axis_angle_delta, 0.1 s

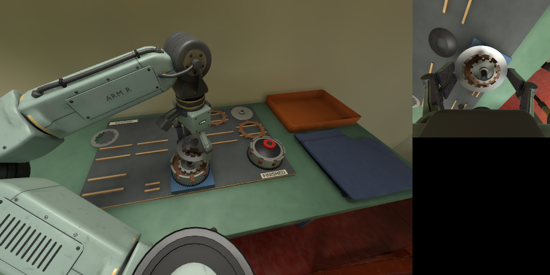R 538 -37 970, 1 0 -100, -89 -46 -1, 102. Base. Camera 235 -15 1313, 69 -13 -71, -18 -98 0

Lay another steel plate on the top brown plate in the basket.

position: -1.6 1.8 -1.3; rotation: 0.24 0.91 -0.35 0.6; gripper: 9.6
